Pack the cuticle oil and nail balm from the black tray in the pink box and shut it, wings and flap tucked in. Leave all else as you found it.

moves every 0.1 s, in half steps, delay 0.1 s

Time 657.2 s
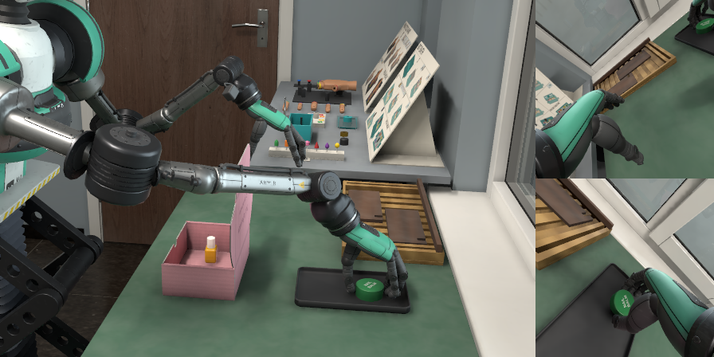C520 R546643519500600500600500509048t515515624i521577625m504579625r488581622l473587610e448573479 L503614612500600500400500508096t515512623i521394624m504394625r487393622l472396602e414610643

Rt500499500i500501500m500495500r500495500
Rm500495500r500494500
Rt500503500i500498500m500499500r500493500
Rt501510499i500494499
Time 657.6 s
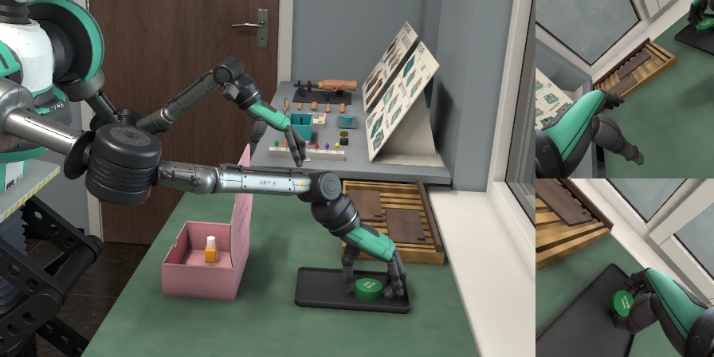C520 R546643519500600500600500509047t515514624i521577625m504574626r488574622l472590609e448573479 L503614612500600500400500508096t515512623i521394624m504394625r487393622l472396602e414610643

Rt501516498i500492499m500498499
Rt501515498m500496498
Rt500514498i500492499m500495498
R500494498500502500500i499491499m501494499r500499500
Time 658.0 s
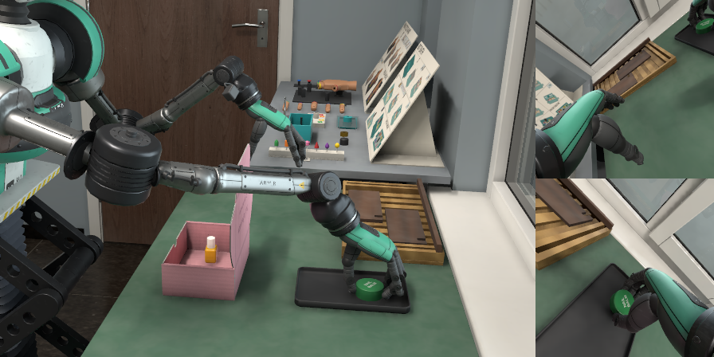C520 R546643519500600500600500509043t515517624i521576625m504575625r488570622l472590609e448573479 L503614612500600500400500508096t515512623i521394624m504394625r487393622l472396602e414610643

R497472492500504500500e501482482
R493446484500508500500e500470466
R484428467500516500500e492464446
R473422452500524500500
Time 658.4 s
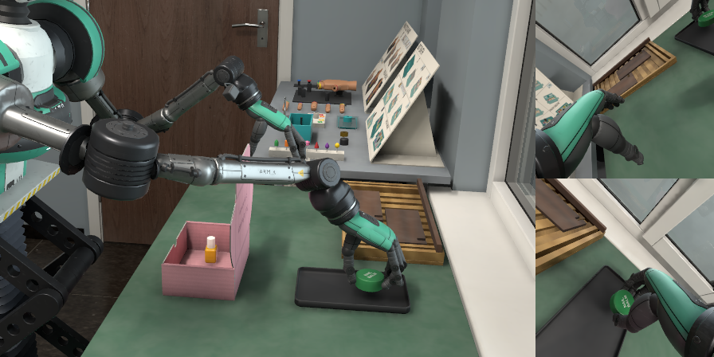C520 R545633515500600500600500502043t515517624i521575625m504575626r488569622l472590609e447568472 L503614612500600500400500508096t515512623i521394624m504394625r487393622l472396602e414610643

R464424438500530502500
R453430435500536502500
R441440434500538502500
R431450437500538502500
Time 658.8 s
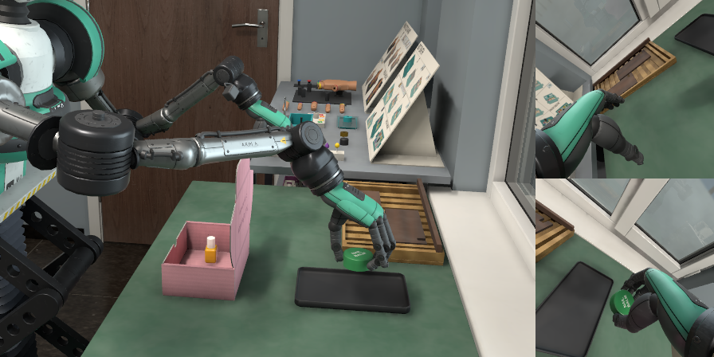C520 R535618502501600500597500476043t515517624i521575625m504575626r488569622l472590609e441562456 L503614612500600500400500508096t515512623i521394624m504394625r487393622l472396602e414610643

R422460441500538502500e460478439
R412468448500538502500e456480443
R405480457500536502500e454488449
R403486463500534502500e455494455
